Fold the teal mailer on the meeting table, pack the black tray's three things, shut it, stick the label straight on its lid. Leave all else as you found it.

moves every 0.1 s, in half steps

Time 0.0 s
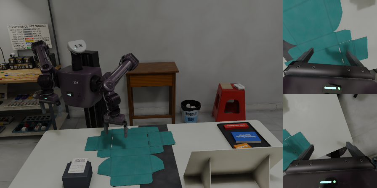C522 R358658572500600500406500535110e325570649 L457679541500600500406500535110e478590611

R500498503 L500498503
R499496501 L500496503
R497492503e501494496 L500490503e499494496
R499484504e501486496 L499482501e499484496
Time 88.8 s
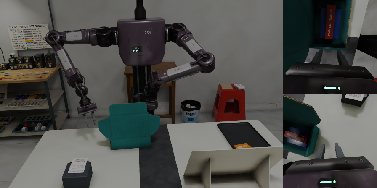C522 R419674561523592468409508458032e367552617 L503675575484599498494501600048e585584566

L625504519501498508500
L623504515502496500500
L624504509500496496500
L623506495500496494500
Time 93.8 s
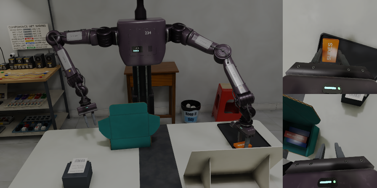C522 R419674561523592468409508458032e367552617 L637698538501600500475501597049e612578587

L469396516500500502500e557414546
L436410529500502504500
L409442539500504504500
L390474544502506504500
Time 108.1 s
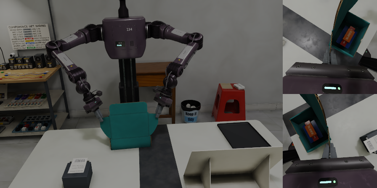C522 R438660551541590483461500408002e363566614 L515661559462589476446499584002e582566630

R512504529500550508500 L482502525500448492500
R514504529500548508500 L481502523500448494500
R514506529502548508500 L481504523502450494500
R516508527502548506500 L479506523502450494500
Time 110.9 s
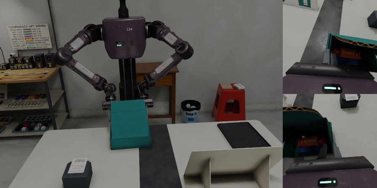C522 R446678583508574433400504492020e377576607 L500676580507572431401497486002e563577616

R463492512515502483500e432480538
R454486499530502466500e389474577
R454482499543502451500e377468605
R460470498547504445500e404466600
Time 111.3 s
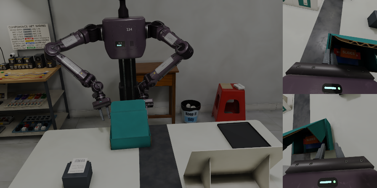C522 R436675583530583453406533498038e356571622 L500676580507572431401497486002e563577616

R468460496549504445500e438458572
R484452493549502445500e465464542
R498450492549502445500e485478519
R508448492549504445500e496494506
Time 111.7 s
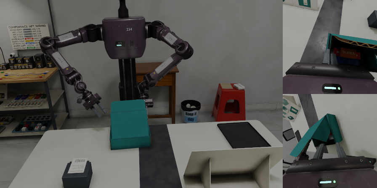C522 R433664581563575481428566519040e347564634 L500676580507572431401497486002e563577616

R512448493550504443500e504502492
R514450493550502443500
R518450493549502445500
R526454496547502445500
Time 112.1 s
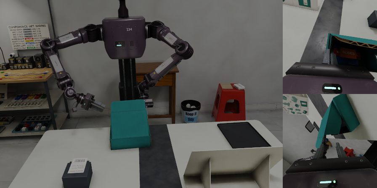C522 R436654579589545502460577549040e348566632 L500676580507572431401497486002e563577616

R534462498547502445500e527570492
R536476502547502445500e536598504
R534490506545504449500e541602511
R540498506528504468500e536574508
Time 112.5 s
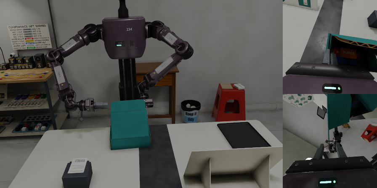C522 R444649579599505509490566575040e355584632 L500676580507572431401497486002e563577616

R548500505509502489460e526542502 L502506502504500498518
R548498505e518526499
R540500504e516520499
R524500503
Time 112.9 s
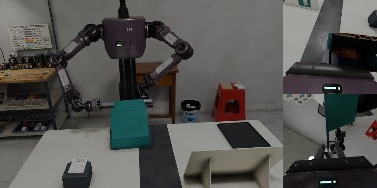C522 R453649580600503509492565575028e359591633 L500677580507572431401497487013e563577616

hold
R502500504 L500500508
L499500520
L498506538
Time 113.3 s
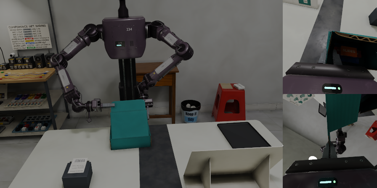C522 R453649579600502508492565575002e359592633 L500677582508573432401498486020e563578617

L499512548500502500500
L514504535502512500500
L533494516504520502500e511444485
L542490509504524502500e549462519
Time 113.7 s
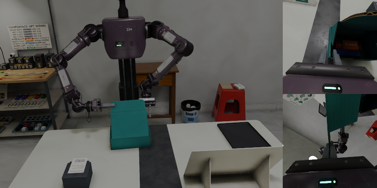C522 R453649580600502508493565575002e359592633 L503678589500575433400497497020e562572614

L544488509504524500500e575488551
R502500504498498502500 L546480507502526500540e584484565
R502506508480498501500 L546446499504540500540e599444584
R501510512462500498500 L539410490508554500540e608410611
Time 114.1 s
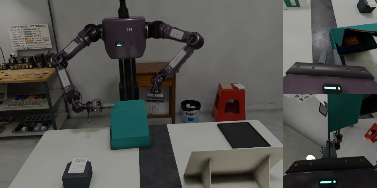C522 R453650580600502508493573568002e360592633 L513669589483577439403497523020e581565628

R501514514450500497500 L509390485510560503540e587422619
R499516514444500497500e504506500 L477388479510562503540e552456593
R499518510442500495500e506508498 L442414470512562497540e507482512
R500520506440500494500 L412448465515560489500e463488424
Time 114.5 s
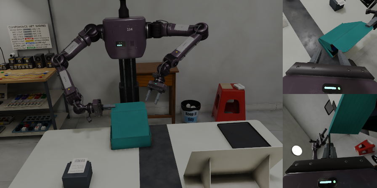C522 R453654583600501508497594533002e360593633 L505648584459581459424494565063e593554645

R498520500440500494500 L390480461515560483500e420478367
R496522498440502494500 L380504463515560479500e385478351
R498520500440502494500 L382526469517558477500e358488361
R500520502442500495500 L391540477517558477500e345498384
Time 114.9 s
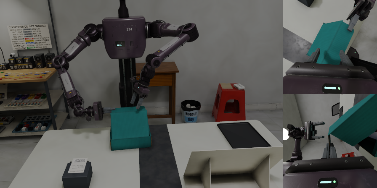C522 R453658582600500508501600495002e363594631 L483650576459590486454493589067e570550615

R500520500442500495500 L419546487515558479500e353508417
R502518496442500494511e517508491 L448546493513554481500e365510446
R502518492442500494500e527516486 L476542499507534488500
R505516490446500495500 L494534502
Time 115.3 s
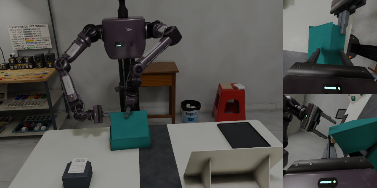C522 R453663581600498508506585448009e367596629 L469661573471595509489488599067e543551603

R504508494466500498500 L504524502500500500500
R504504500488500499500 L506516502
hold
hold
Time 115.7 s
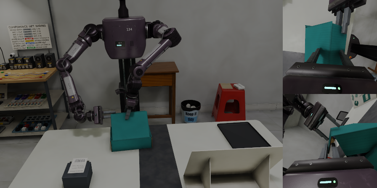C522 R453664580600498508507580440013e369598628 L470664574471595509489487599067e542554602

hold
L502502500
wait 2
R504496502
hold
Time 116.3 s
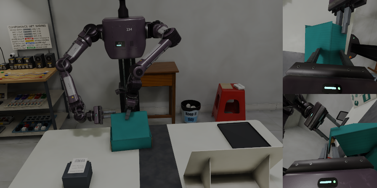C522 R453664580600498508507580440013e369597628 L470664574471595509489487599067e542554602

R504498502
hold
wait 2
R478498501
R452500497
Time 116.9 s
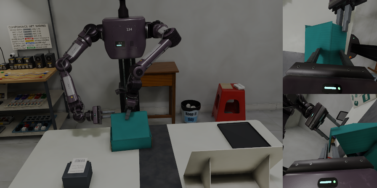C522 R450664580600498508507580440013e368597628 L470664574471595509489487599067e542554602

R429504486
R424510467500502504500
R450520435499502522500
R486530405497502542487 L502502500498500500500
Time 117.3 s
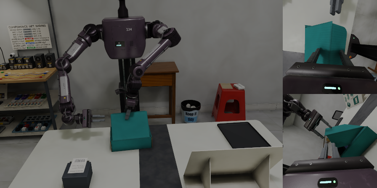C522 R437668569599509507497580440013e369596626 L470664574471595509489487599067e542554602

R509534388497504552500
R517538389497504556500
R521538391495504556500 L502500500
R526540397495504556500
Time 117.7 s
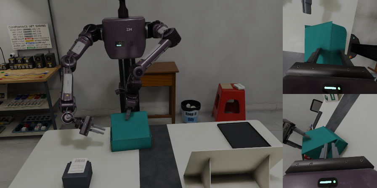C522 R440677544587548504464570438004e383589610 L470664574471595509489487599067e541554602

R553544423497504556500
R583550455495504556500
R599554492495506556500
R599550522495506552500
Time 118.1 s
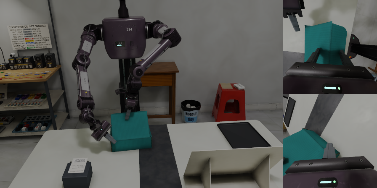C522 R458689536561579499438547438000e405586602 L470664574471595509489487599067e541554602

R569538544498502532500e537484490
R537526552 L502502502498500500494
R512512541 L500504502494500500500
R504508536 L498506500486500499488
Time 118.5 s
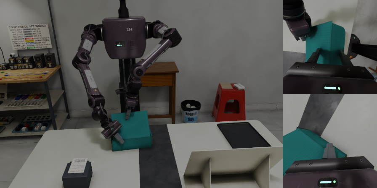C522 R465693542553585498433540438000e406582600 L470665574471596507490489599059e542554602

R500508528 L500516504472498496500
L500524508460498496494
L499530512452500495500e518534507
R503506516 L499532512450500495497e514542507
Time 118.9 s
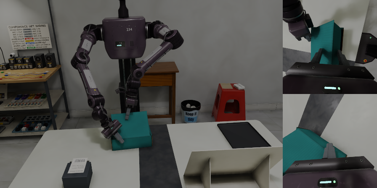C522 R465693543553585498433540438000e405582600 L470670577475594479490519598048e545557603

L500530508450498497500e506542506
L500528506452498497500e505554510
L500526506458498495500e505560512
L502524506464498496500e499554512
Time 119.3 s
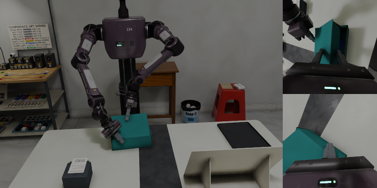C522 R465693544553585498433540438000e405582600 L469676578477584450491549587048e546568605

L502522504472500498500e493540510
L502520506478500499500e490528505
L502520506482498497500e486526503
L502522508490498499510e494528508
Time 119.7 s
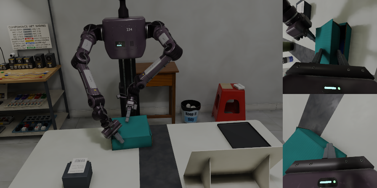C522 R465693544553585498433540438000e405582600 L469681580479576438492561579048e544575607

L499522516520500503500e534536526
R501500512 L499520522550500505500
R494478504 L503518518560498508500
R484456493 L501518514560498508500
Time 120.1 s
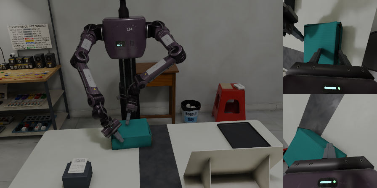C522 R464690544553585499433541438000e404581600 L469685584475591467490531594058e551581612

R477446485 L502518506558500505500
R477446485 L502516506552500505500
R479446487500500500500 L502512504536498504500
R483450489 L500508504522500501500
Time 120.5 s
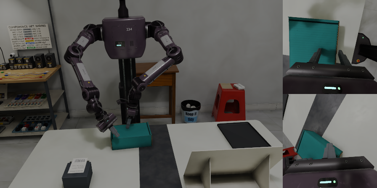C522 R459679540553585498433541438000e397572598 L469688584472596498489499599058e548582611

R490468495 L502504504510500501500
R498488500
hold
hold
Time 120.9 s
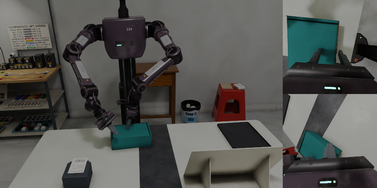C522 R458676539553585499433541438000e395570598 L469688584472596500489497599058e547582611

hold
R500498504
R490494501 L502492504e496492494
R470486496498500500500e490488499 L502472504e503482490
R456480495486492503500e468482506 L502454500
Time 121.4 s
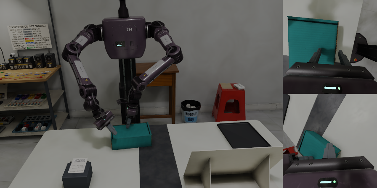C522 R455675539553585498433541438000e393568598 L469686584472596500489496599058e547580610

R448478493462480506500 L506446500500500498500
R446478495447472509534 L514444501
R446476493443472511500e430488530 L520446497498500498500
R448476493443470511500e432500536 L526450496498500498460
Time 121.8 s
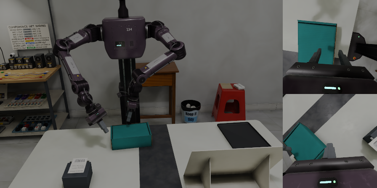C522 R444670537550584478445511417000e377563603 L472674584473596500489497599058e552574609

R448480493443470511500e435506542 L530454494500500498460
R448478491441470508500 L537458492500500496460
R448478491443470509500e449514543 L541462492498500496500
R448478493445472509500 L543464493
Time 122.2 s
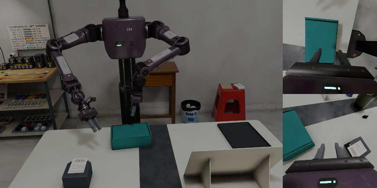C522 R432666534552573455466469411034e363564613 L479665582476597499489498599048e559568610

R450478493445472509500 L543464491500500498460
R450478493443472511500e472524536 L543464493500500496466
R448478493443472511500 L543464491
R452480493445472509500 L539468492498500498500
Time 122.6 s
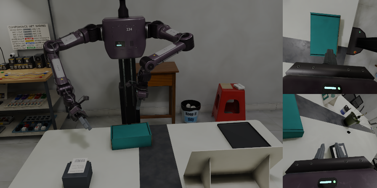C522 R420661532559554439488432428034e356568622 L489657579478597499489499599000e565562613

R464484494445472509500 L530474496
R478490499457478507500 L520484497498500498500
R494494502480490503500 L510492499500500498500
L504498502
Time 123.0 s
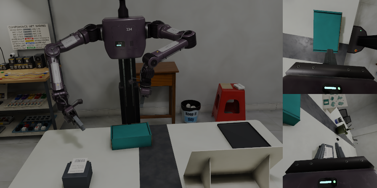C522 R414659531566538435502413450034e356573623 L493653578479598498489500599000e568560615

R502498502500500500500
hold
hold
hold
L502496504
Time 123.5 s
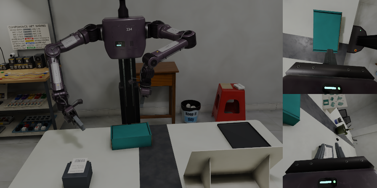C522 R414659531566538435501413450034e356573623 L493653578479598498489500599000e568560615

L502496506
hold
hold
hold
B502499500
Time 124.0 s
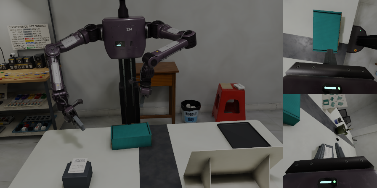C522 R414659531566538435501413450034e356573623 L493653579479598498489500599000e568560615

B510494500
L502500500 B521487500
B530482500
B532481500
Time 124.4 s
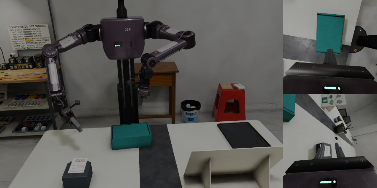C522 R411658523566538435502413450034e352573615 L490652571479598498489500599000e564560606

B528484500
B518489500
R507488516 B507496500
hold
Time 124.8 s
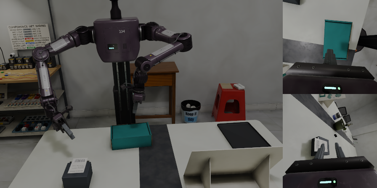C522 R405660513566538436501414450034e347572606 L483653560479598499489499599000e560560598

hold
hold
hold
hold
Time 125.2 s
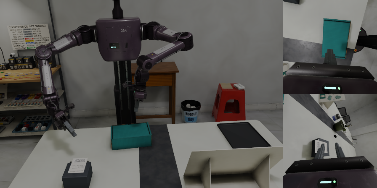C522 R406659515566538435502413450034e348573606 L485653562479598498489500599000e560560598

hold
hold
hold
hold
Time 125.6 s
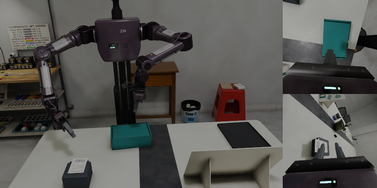C522 R406659514566538435501413450034e347573606 L484653562479598498489500599000e560560598

R502500502 L502500502
R502510500e504516496 L500512500e496512498
R502526500e504530496 L500528500e496530498
R502540502e506544496 L502540502e496542498
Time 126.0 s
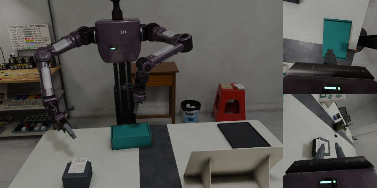C522 R406662514566538436501413450034e348576606 L484656562479598498489500599000e560563598

R502546502e508550494 L502546502e496544498
R502546502e508550494 L502548502e496544498
R502538504e504544496 L502540502e496542498
R500530502e500538498 L502532502e498538498
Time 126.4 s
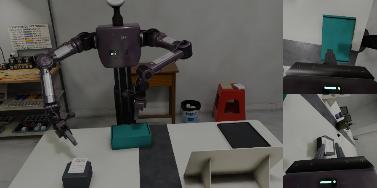C522 R406673514566538436501413450034e348586606 L484666562479598498489500599000e559573598

R500520502e498530500 L502520504e500530498
hold
L502498502
L502500502
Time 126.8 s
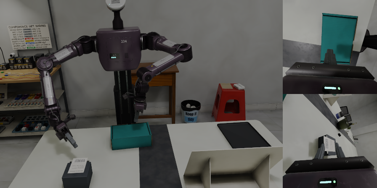C522 R406675514566538435501413450034e347589606 L484669562479598498489500599000e560576598

hold
hold
R513532479
R522562459
